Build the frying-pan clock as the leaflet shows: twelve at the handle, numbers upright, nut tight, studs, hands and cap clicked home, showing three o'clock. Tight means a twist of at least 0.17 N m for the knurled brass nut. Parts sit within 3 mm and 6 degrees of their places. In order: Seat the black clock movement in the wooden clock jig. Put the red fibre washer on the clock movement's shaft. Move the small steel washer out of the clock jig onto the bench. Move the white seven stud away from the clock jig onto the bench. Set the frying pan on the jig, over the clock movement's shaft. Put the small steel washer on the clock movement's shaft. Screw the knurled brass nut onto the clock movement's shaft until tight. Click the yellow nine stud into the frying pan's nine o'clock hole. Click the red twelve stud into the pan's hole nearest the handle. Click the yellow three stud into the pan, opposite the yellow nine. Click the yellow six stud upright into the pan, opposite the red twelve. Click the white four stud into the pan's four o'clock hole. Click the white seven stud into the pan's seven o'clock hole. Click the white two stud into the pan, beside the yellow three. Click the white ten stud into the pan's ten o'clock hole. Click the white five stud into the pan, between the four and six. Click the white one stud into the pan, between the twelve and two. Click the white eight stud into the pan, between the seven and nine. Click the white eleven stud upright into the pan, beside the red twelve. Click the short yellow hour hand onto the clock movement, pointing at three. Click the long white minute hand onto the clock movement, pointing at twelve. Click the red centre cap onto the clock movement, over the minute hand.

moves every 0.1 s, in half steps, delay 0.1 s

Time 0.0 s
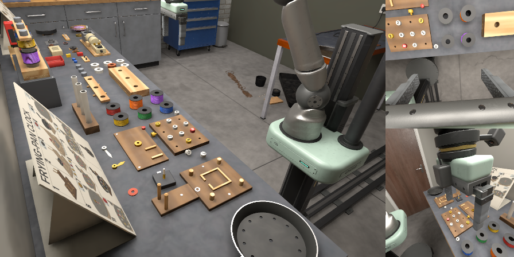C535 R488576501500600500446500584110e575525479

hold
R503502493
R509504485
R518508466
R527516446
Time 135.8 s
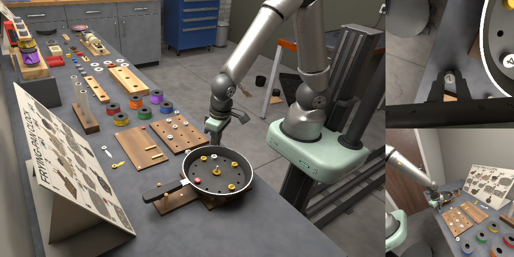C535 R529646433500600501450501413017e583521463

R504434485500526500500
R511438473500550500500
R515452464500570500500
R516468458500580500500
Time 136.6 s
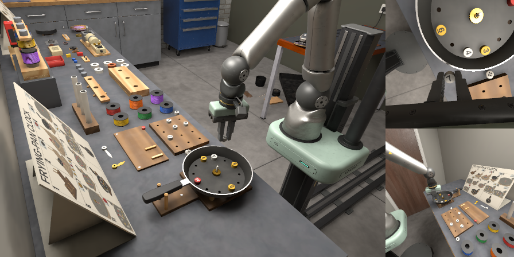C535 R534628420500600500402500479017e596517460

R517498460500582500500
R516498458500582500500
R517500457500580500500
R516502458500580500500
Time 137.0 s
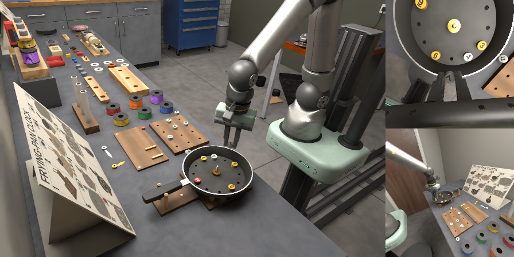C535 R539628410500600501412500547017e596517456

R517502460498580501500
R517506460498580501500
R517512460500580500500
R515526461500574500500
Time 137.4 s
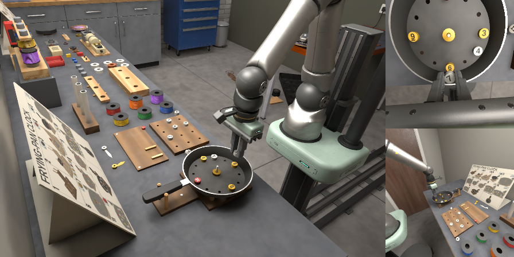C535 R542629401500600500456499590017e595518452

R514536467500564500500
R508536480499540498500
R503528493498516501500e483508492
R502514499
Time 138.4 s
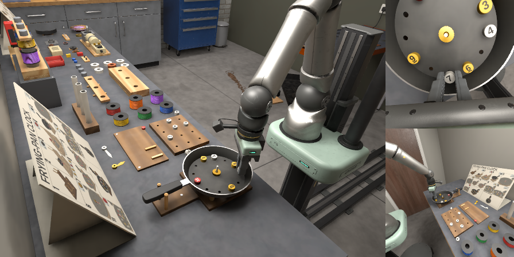C535 R545637395500600500494500600017e590521447

hold
R498502501
R500508500
R500514500
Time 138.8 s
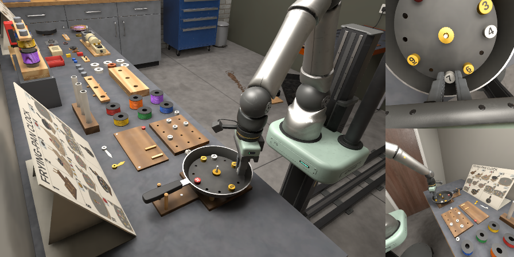C535 R544638395500600500495500600017e590521447

R500510500
hold
hold
R500504500
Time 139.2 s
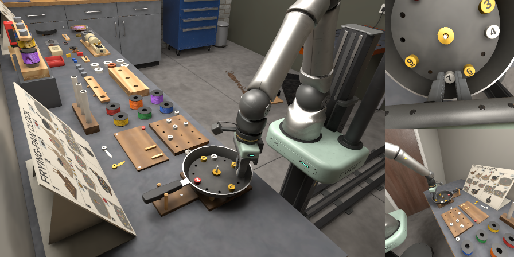C535 R544640395500600500495500600017e589521446

R500510500
R500514500
R500518500
hold
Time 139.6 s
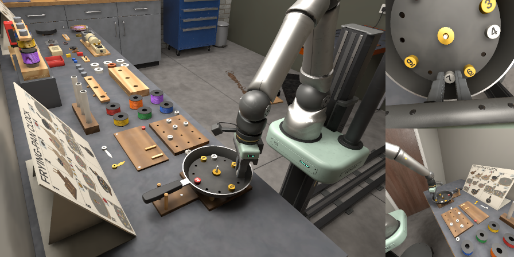C535 R544640395500600500495500600017e588522446

hold
R501510502502500499500
R501504502
R501502502
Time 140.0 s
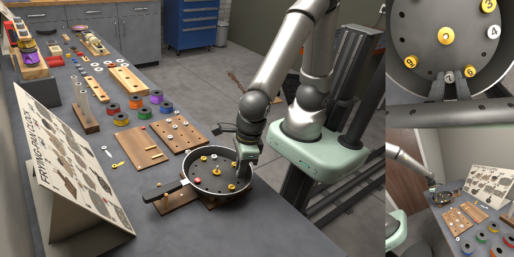C535 R544640395500600500495500600017e589522446

hold
hold
R501502502500500500510
R501502502500500500504
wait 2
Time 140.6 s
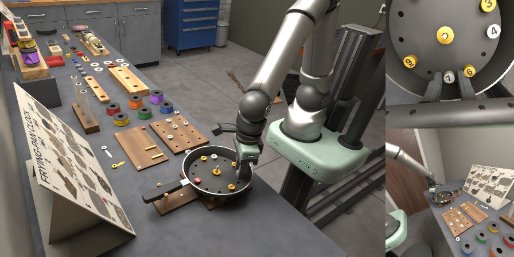C535 R544641395500600500495500600022e589522446

R500494500
R500482500
R492468506500502500508
R478456517500508500500
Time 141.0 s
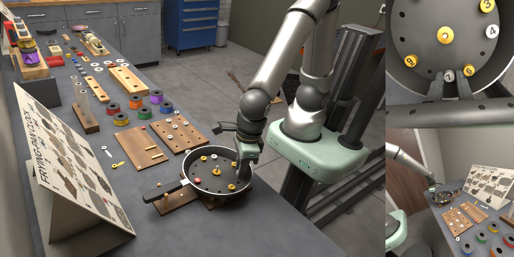C535 R544638395500600500495500600021e590521447

R458458535502516499500
R435472555502522499500
R420488565500526500500
R417498570500530500500
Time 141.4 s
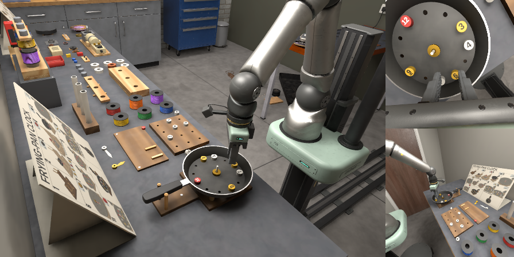C535 R533630404500600501509499600029e589520452

R416502572500530500500
R414502573500530500500
R416502572500530500500
R417502570500530500500
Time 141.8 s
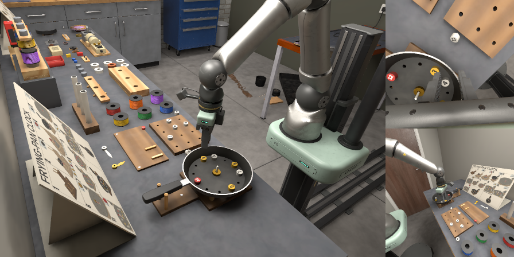C535 R514630421501600500532499595029e581523454

R417504570501530502500
R417508570501530502500
R427522560500524500500
R444540546498518501500
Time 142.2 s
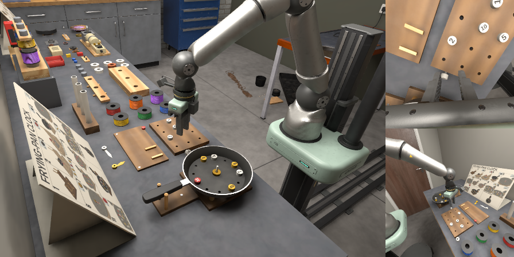C535 R496632436501600500552499585029e570528455

R467544529499512503500
R487536513501506502500
R497522502
hold
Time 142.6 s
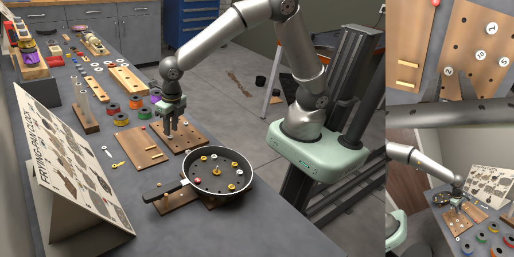C535 R490640442501600500559500581029e564532455

hold
hold
R499508498
R496516498498502501500
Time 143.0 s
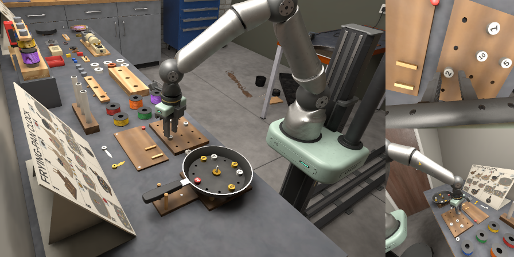C535 R490641441500600500559500581029e564532455

R496522498
R500520500
R500514500
hold
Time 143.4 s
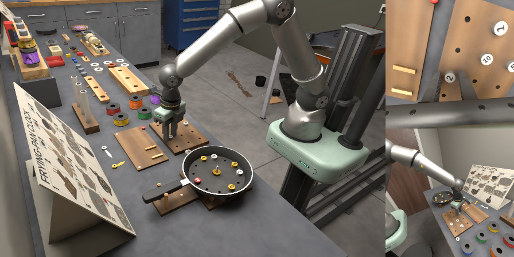C535 R489645441500600500559500580029e562534455

hold
R500500500500500500470
hold
hold
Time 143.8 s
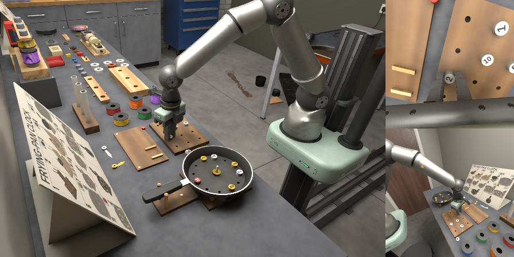C535 R489646441500600500559500580017e562534455

hold
R500498500
R500486500
R502472496
R511454481500498500500
R522442461500496500500
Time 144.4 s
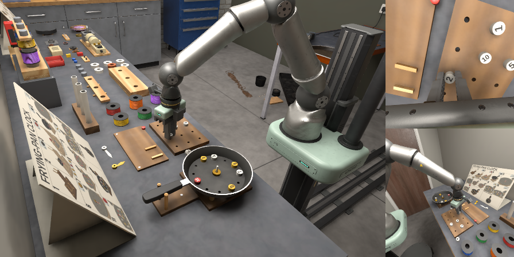C535 R490641440500600499559501581017e565532455

R538448434502492499500
R552466413502490499500
R556476400500488500500
R556480400500488500500e528488481
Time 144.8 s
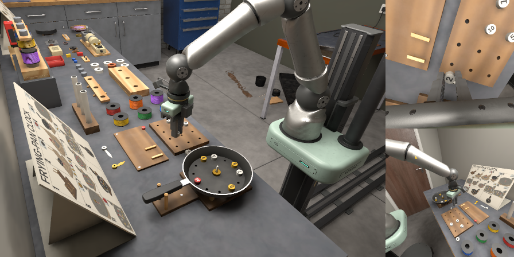C535 R499631424500600500554500584017e574527450

R554486407499488498500
R550492416499490498500
R536514438500494500500
R520538465500496500500
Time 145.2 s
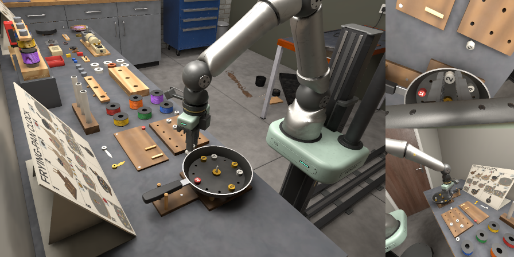C535 R509628406500600500547500588017e577526447

R507542486
R502530496
R500516500
hold
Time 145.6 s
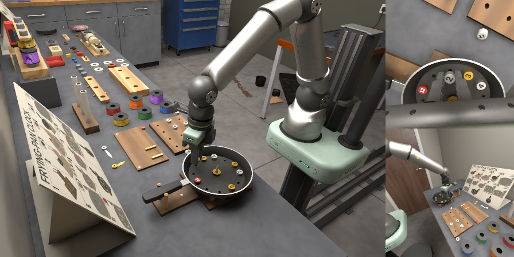C535 R512637402500600500546500589017e575528443

hold
hold
R499502503
R499504503501500502500
hold
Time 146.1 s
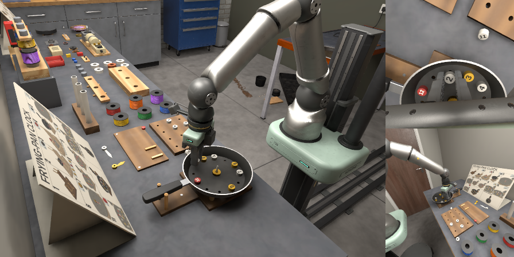C535 R512637402500600500546500589017e575528443

R500504500
R500510500
R500514500
R500510500
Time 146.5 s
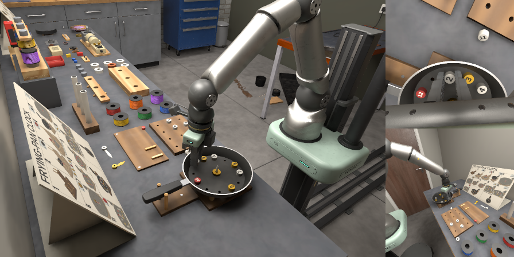C535 R512638402499600501546500589017e575529443

hold
hold
R500504500
R500510500
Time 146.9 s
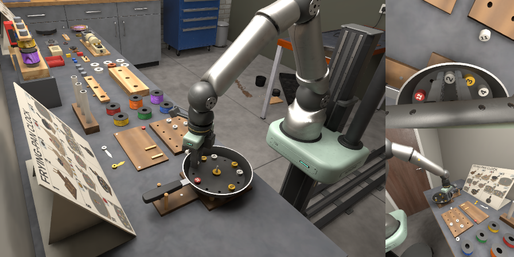C535 R512640402499600500546500589017e574529442

R500514500
R500516500
R500518500
R500514500
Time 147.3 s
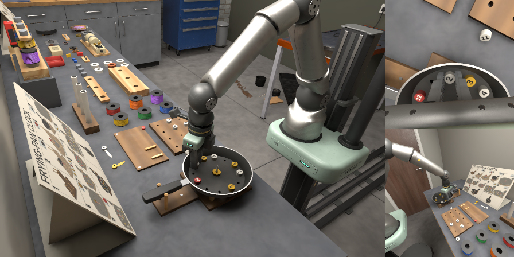C535 R512640402499600500546500589017e574529442

R500508500
R500502500
hold
hold
R500502500500500500510
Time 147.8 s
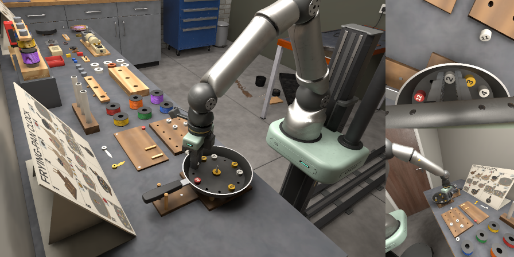C535 R512640402499600500546500589017e574529442

R500502500500500500504
hold
hold
R500494500
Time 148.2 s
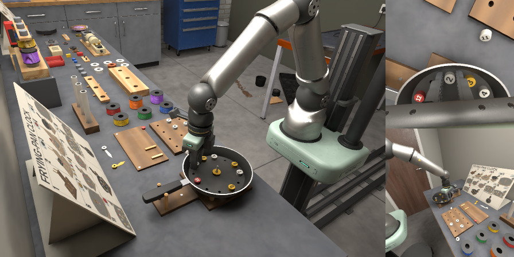C535 R512641402499600500546500589021e574529442

R500482500
R499466506500496500500
R496450515500488500500
R488452539500470500508
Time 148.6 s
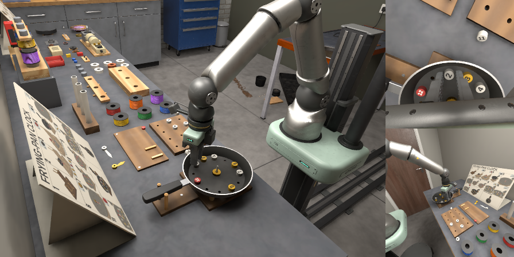C535 R511633403499600500542500591021e576527445

R478470568500448500500
R469494588500434500500
R467512596500426500500
R467520599500424500500
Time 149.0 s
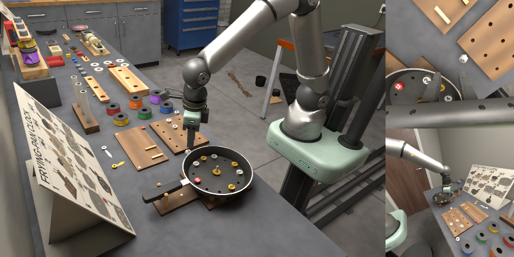C535 R505631421499600500496500600029e576525454

R466522601502422499500
R465522600502422499500
R467522599500422500500
R470522592500428500500
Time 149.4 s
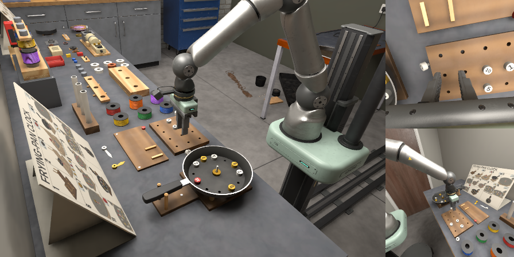C535 R499635441500600500446500584029e572526462

R472522581501438502500
R479518559501452502500
R488516537500470500500
R493510519500486500500
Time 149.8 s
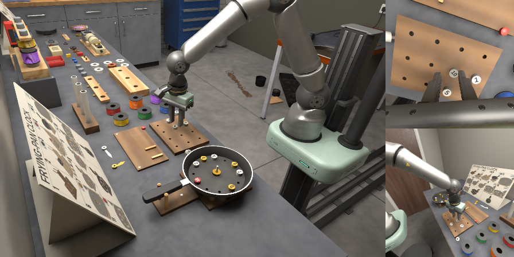C535 R494640457500600499415500553029e566529472

hold
hold
hold
R499510498503500501500
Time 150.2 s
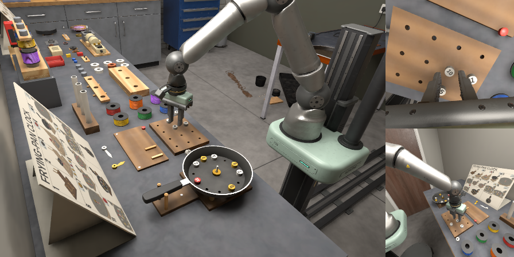C535 R493640458500600499414500551029e566530473

R499520498503498501500
R499524498
R500520500
R502512499
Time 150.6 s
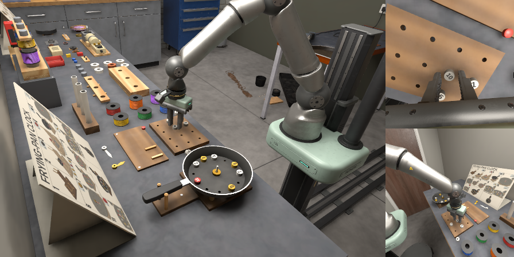C535 R493644458500600501414499551029e564531472

R500506500
hold
R499500498500500500470
hold
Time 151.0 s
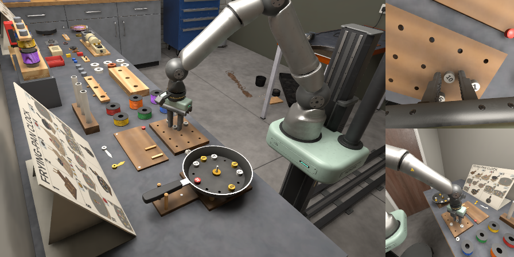C535 R493646458500600501414499551018e563531472

R500500500
hold
R500498500
R500488500
R501472497
R506450487500498500500
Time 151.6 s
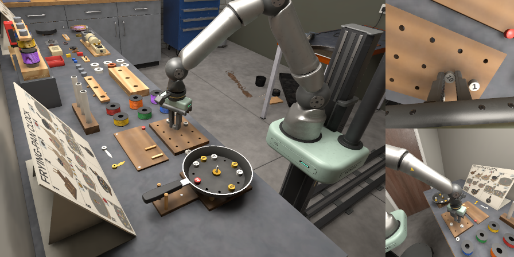C535 R493644458500600501414499551017e565530472

R515436471500494500500
R528446441500488500500
R538464412499482498500
R545480398501478497500
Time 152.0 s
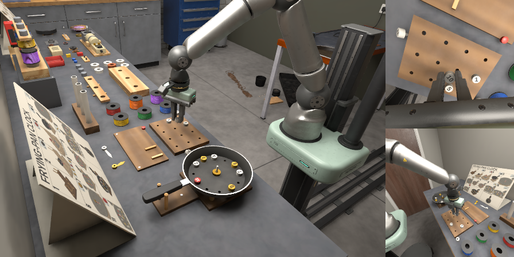C535 R497632448499600500410499545017e573525468

R548490394500478500500e515494476
R546496393500478500500
R546496395500478500500
R546496393499478498500
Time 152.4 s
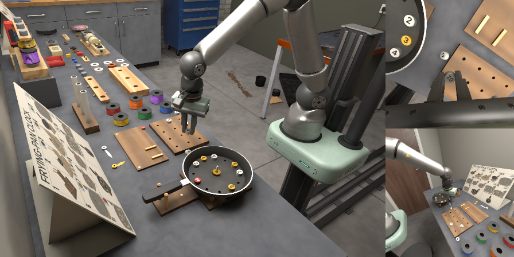C535 R507630424500600501404499528017e575524461

R548496394499478498500
R548496394500478500500
R548496394498478501500
R548498394498478501500
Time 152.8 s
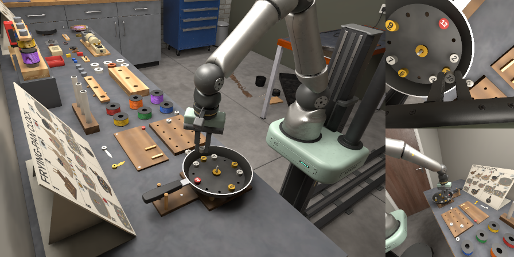C535 R517629403500600501401500514017e575525455

R545504398500480500500
R538524412500482500500
R527540436499486498500
R515540464
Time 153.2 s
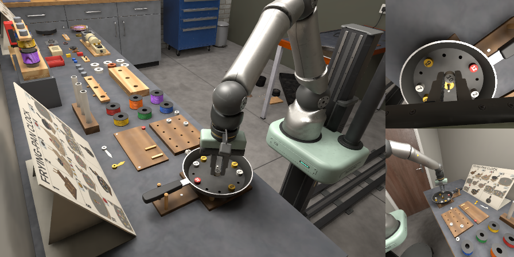C535 R527632380500600501400500497017e571530443

R504530488498498501500
R500516500
R500504500500500500500
R500500500
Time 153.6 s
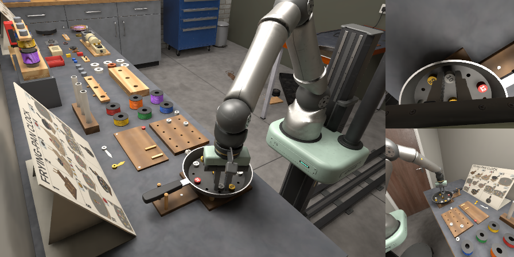C535 R528638377500600500400500495017e570532442

hold
hold
R498502501
R498504501501500502500
R498504501
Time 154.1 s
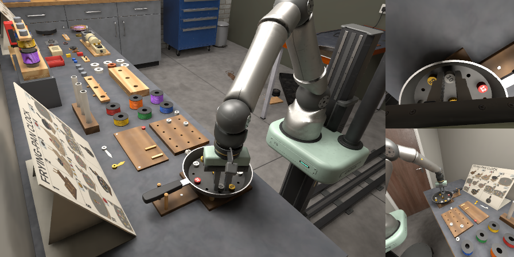C535 R528638377500600501400500495017e570532442

hold
R500506500
R500510500
R500508500
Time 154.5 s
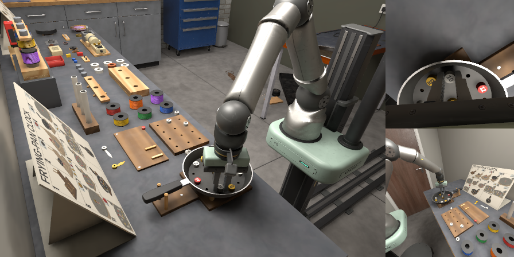C535 R528639377499600501400499495017e570532441

hold
hold
R500506500
R500510500
